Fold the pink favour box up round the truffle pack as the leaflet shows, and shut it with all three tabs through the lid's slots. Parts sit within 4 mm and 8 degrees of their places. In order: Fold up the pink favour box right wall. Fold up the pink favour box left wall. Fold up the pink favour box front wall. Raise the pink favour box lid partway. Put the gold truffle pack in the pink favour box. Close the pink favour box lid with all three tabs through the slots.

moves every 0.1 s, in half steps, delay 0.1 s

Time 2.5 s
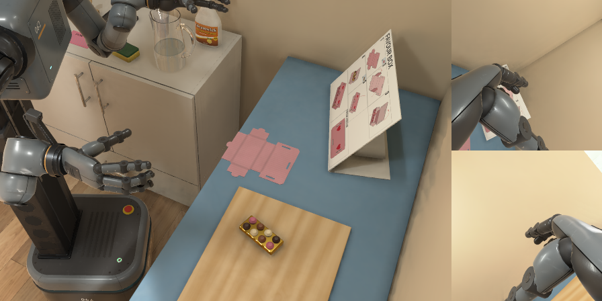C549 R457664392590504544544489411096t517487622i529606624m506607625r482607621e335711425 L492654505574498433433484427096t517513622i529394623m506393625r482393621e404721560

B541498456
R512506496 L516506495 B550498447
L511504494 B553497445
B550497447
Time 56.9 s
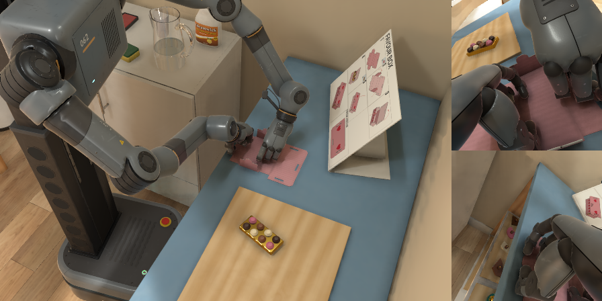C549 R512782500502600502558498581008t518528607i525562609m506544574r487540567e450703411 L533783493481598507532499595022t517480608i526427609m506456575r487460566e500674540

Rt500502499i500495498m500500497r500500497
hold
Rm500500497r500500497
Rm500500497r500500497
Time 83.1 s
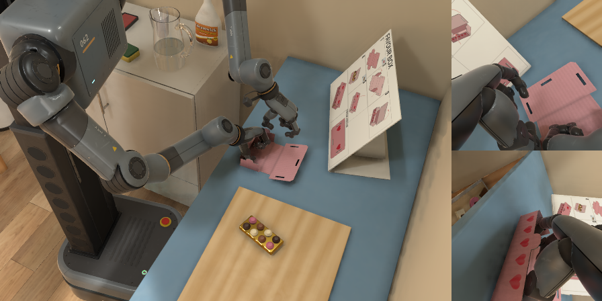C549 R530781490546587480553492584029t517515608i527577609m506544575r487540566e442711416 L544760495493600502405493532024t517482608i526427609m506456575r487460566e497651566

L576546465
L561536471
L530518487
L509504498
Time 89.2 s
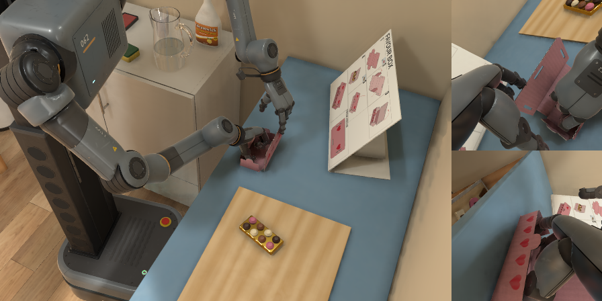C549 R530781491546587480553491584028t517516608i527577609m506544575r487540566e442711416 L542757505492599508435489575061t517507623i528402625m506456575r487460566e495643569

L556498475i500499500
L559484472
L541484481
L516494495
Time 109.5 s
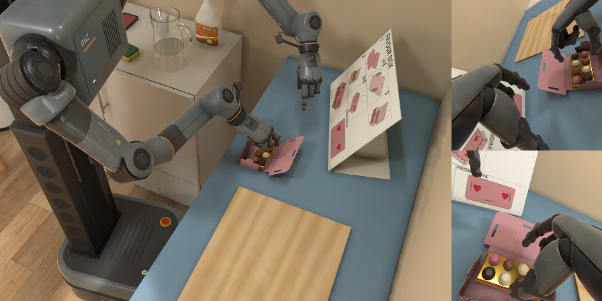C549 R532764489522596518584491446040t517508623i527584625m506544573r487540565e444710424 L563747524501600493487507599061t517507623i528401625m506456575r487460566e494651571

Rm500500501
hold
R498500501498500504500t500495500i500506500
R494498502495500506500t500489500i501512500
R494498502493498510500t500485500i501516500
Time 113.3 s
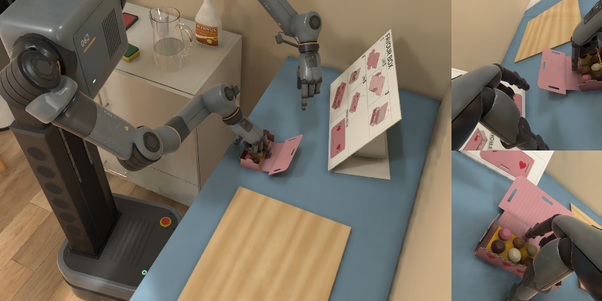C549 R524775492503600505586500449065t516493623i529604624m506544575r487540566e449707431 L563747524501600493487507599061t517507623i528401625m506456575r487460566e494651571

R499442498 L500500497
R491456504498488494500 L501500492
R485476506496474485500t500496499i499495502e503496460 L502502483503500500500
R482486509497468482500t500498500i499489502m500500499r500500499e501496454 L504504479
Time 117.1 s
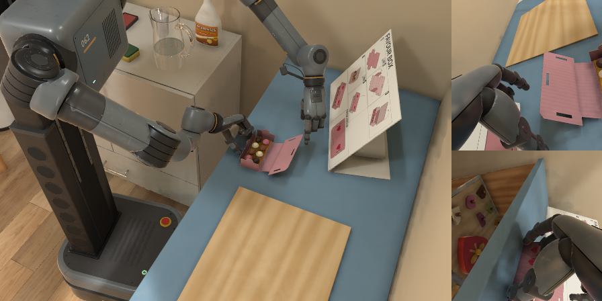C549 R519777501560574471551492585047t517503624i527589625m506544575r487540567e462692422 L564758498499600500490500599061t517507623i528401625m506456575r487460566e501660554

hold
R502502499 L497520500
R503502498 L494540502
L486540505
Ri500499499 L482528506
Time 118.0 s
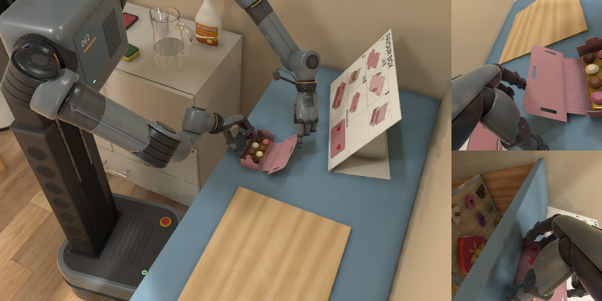C549 R519777501560574471551492585047t517503624i527589624m506544575r487540567e462692422 L559764501499600500490500599061t517507623i528401625m506456575r487460566e499662558

L439468529
L433476531
Ri500498501 L432486529
L432496529
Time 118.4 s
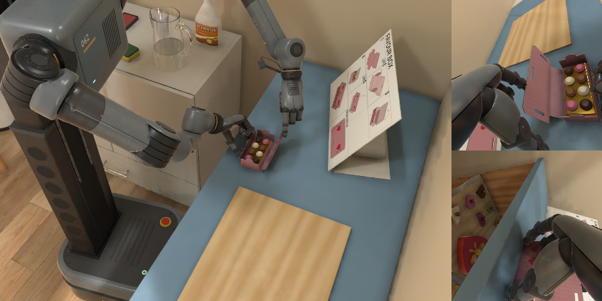C549 R519777501560574471551492585047t517503624i527590624m506544575r487540567e462692422 L546757506500600499490500599061t517507623i528401625m506456575r487460566e495651571

L435508530
R498500501e504494505 L441518528
R480498510e503496508 L457520520
R461492515501500502500 L474518512
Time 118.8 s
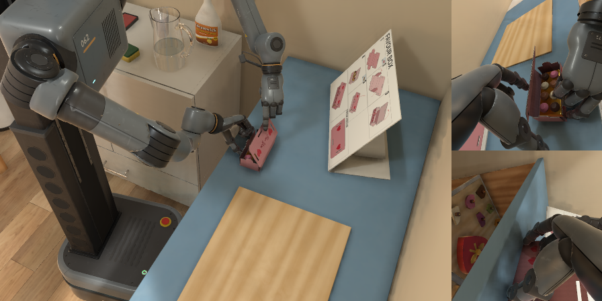C549 R519777501560574471552492585046t517503624i527589625m506544575r487540567e462692422 L532758513500600499490501599061t517507623i528401625m506456575r487460566e488649581

R454482495510504503500i500501500 L483518508
R456476468518508507500 L486516505502500499500
R463472448524510509500 L488514504
R472470433529512508500e482482411 L490512503
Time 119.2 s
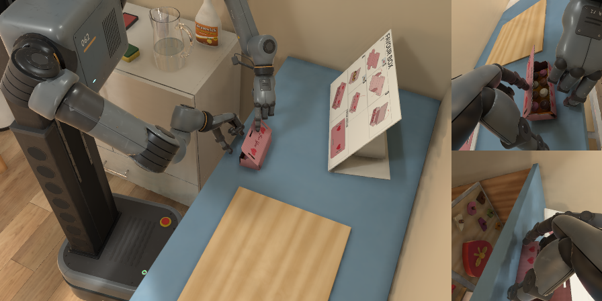C549 R509773498556579476555486582046t517503624i527589625m506544575r487540567e460691411 L527762515500600500490500599061t517507623i528401625m506456575r487460566e486651583

R477470427530514510500e477476407 L492512503
R482472426530514513500 L494512505
R489476426528514514500 L495510504
R496478425528516514500 L497508502
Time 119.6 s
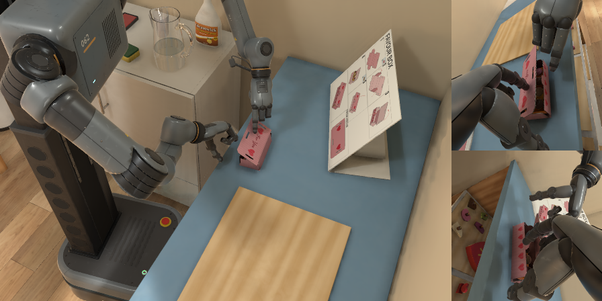C549 R504768485549586488563474573047t517503624i527589625m506544575r487540567e455687396 L526764516500600500490500599062t517507623i528401625m506456575r487460566e485653584

R500478424528518514500e457474430
R505480424525518513500e456470435 L497504500i500501500
R508480424525518513500e450472440
R504482429524516515500e447476447
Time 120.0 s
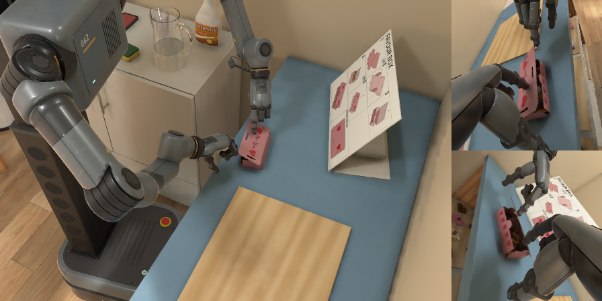C549 R503763469540592501574468559047t517503624i527589625m506544575r487540567e446682380 L525765516500600499490501599062t517507623i528400625m506456575r487460566e485653584

R500490457514510509500e467486470
L498502501i500502500
R503500500
Li500502500
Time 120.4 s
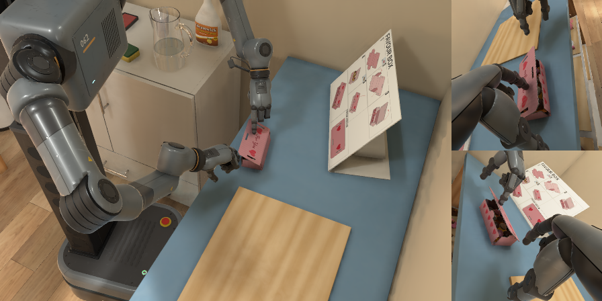C549 R504760459534594509581466548047t517503624i527589625m506544575r487540567e438678372 L525765516500600499490501599062t517507623i528400624m506456575r487460566e485653584

Li500503501
hold
L500502500i499504501
L500506500i499504501
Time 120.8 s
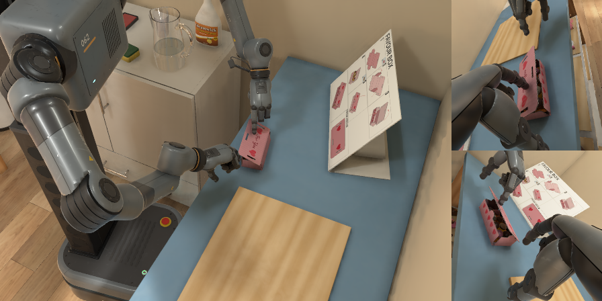C549 R504760459534594509581466549047t517503624i527589625m506544575r487540567e438678372 L525765516500600499490501599062t517507623i528400624m506456575r487460566e485653584

L500510500
L497514502
L497512502i500503501
L496512501
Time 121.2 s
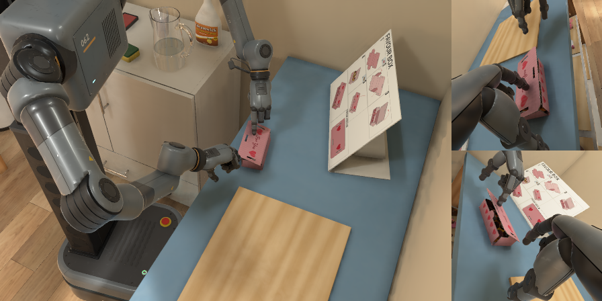C549 R504760459534594509581466549047t517503624i527589625m506544575r487540567e438678372 L525767516500600499490500599061t517507623i528402625m506456575r487460566e485655584

L497510500
L498508501
L498506501
Li500501500
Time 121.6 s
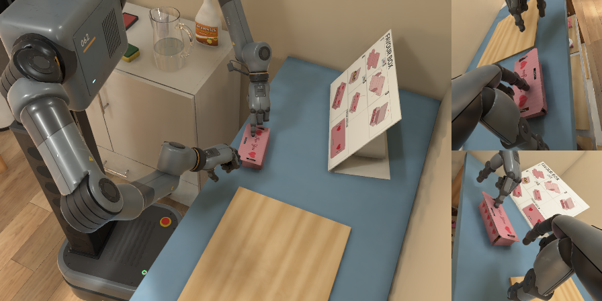C549 R504760459534594509581466549047t517503624i527589625m506544575r487540567e438678372 L524769516500600500490500599061t517507623i528403625m506456575r487460566e485656584

L500500500
Li500500501
hold
L500502500
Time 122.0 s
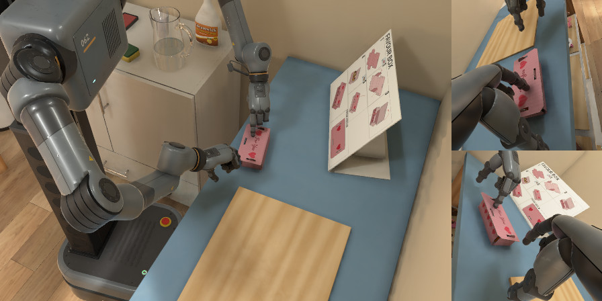C549 R504760459534594509581466549047t517503624i527589625m506544575r487540567e438678372 L524769516500600500490500599061t517507623i528403626m506456575r487460566e485656584

L500508500i500500499
L500512500i500499499
L500512500i500499498
L500514500i500497498
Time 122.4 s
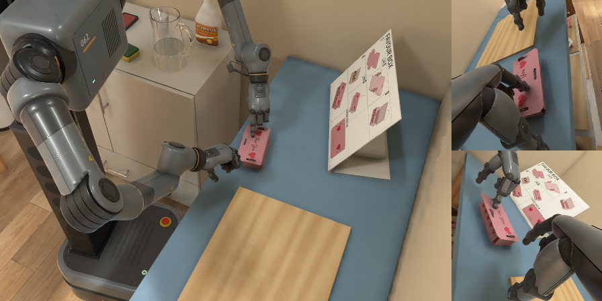C549 R504760459534594509581466549047t517503624i527589625m506544575r487540567e438678372 L524770516500600499490501599060t517507623i528404626m506456575r487460566e485658583

L498514501i500498497
L498512501i500498498
hold
hold
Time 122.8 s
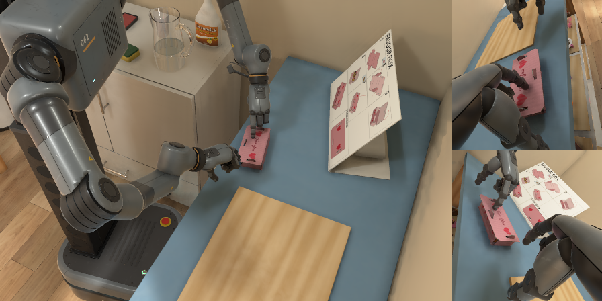C549 R504760459534594509581466549047t517503624i527589625m506544575r487540567e438678372 L524771516500600498490502599062t517507623i528401623m506456575r487460566e485659584

Li500500501
hold
Li500500501
Li500500501
L500504500
L500496500i500500501
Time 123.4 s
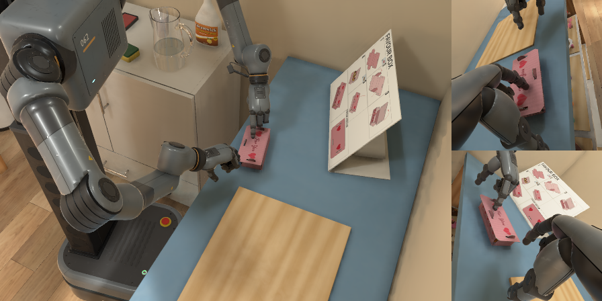C549 R504760459534594509581466549047t517503624i527589625m506544575r487540567e438678372 L524771516500600498490502599062t517507623i528401625m506456575r487460566e485658584

L499482498
L499466498i500501500
L502458503501494502500
L508458511500482500500
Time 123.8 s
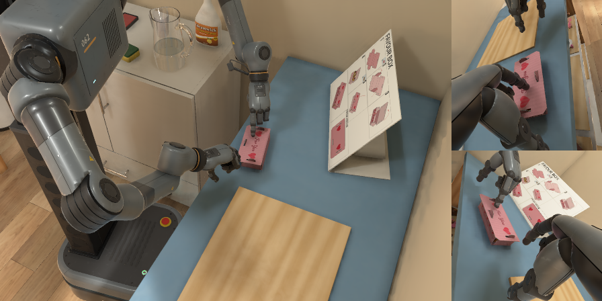C549 R504760459534594509581466549047t517503624i527589625m506544575r487540567e438678372 L524767516500600500490500599062t517507623i528401625m506456575r487460566e485655584

L523464520500476500500
L539468528500480500500
L553472533500486500500
L558480534
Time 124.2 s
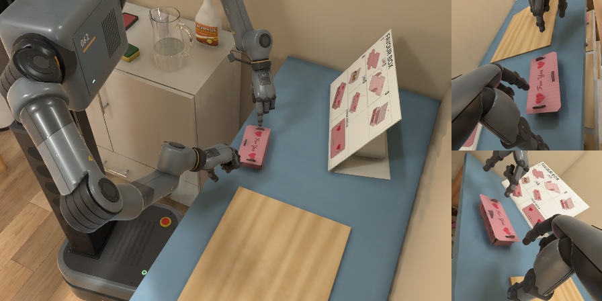C549 R504760459534594509581466549047t517503624i527589625m506544575r487540567e438678372 L531758521500600500474500597061t517507623i528402625m506456575r487460566e482648587

L562482536
L561482534
L548486527
L522494513
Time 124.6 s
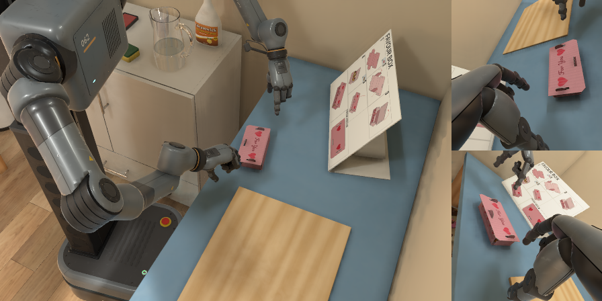C549 R504760459534594509581466549047t517503624i527589625m506544575r487540567e438678372 L544754529500600499473500596061t517507623i528402625m506456575r487460566e484647584

hold
hold
hold
hold
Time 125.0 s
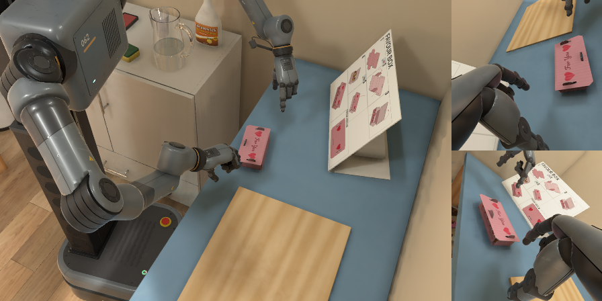C549 R504760459534594509581466549047t517503624i527589625m506544575r487540567e438678372 L546754530500600500473500596061t517507623i528402625m506456575r487460566e485647584

hold
hold
hold
hold
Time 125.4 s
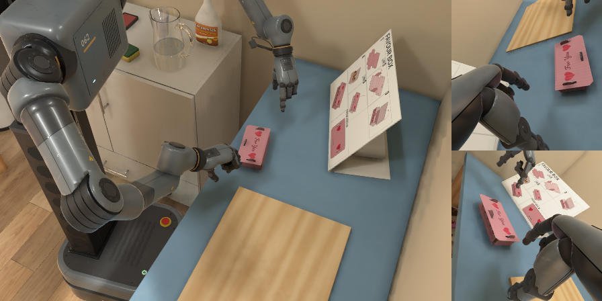C549 R504760459534594509581466549047t517503624i527589625m506544575r487540567e438678372 L546754530500600500473500596061t517507623i528402625m506456575r487460566e485647584

hold
hold
hold
hold
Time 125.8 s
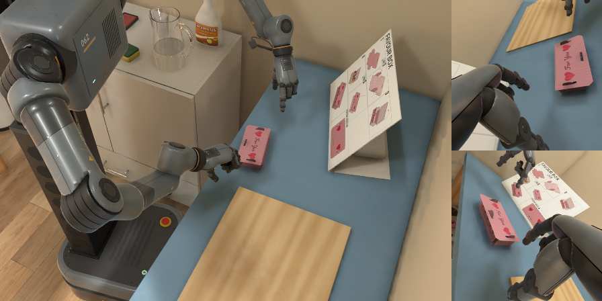C549 R504760459534594509581466549047t517503624i527589625m506544575r487540567e438678372 L546754530500600500473500596061t517507623i528402625m506456575r487460566e485647584

done
